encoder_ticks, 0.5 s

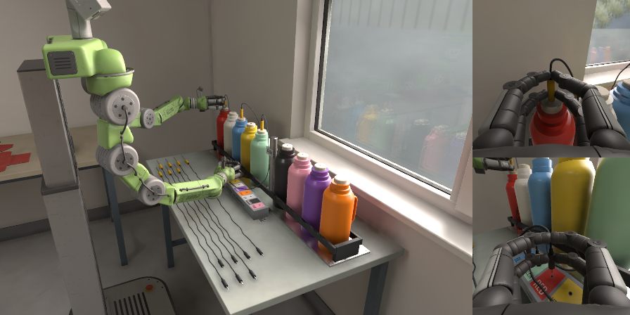R joints -19 -7 26 57 121 -34 -17, 597 97 106, 70 72 -2, 72 -70 0, 0, tips 19 -6 129, 18 4 130, -18 10 129, -18 -11 129. L joints 41 17 45 34 104 -67 22, 716 475 313, 96 -27 -1, -27 -96 -5, 0, tips 19 6 146, 18 -9 146, -18 -11 147, -18 12 146. Torso joints 685. Base. Camera -20 -1279 791, 39 83 -39, 91 -42 -1
1837,1973,2346,2698,3424,1658,1856,0,19,-6,129,18,4,130,-18,10,129,-18,-11,129,2517,2242,2559,2430,3234,1287,2297,0,19,6,146,18,-9,146,-18,-11,147,-18,12,146,685,0,0,2048

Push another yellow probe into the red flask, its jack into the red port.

1839,1991,2311,2691,3468,1644,1813,0,19,14,113,18,-26,102,-18,-19,104,-18,19,104,2514,2246,2557,2427,3229,1288,2299,0,19,0,143,18,1,142,-18,1,142,-18,1,142,685,0,0,2048
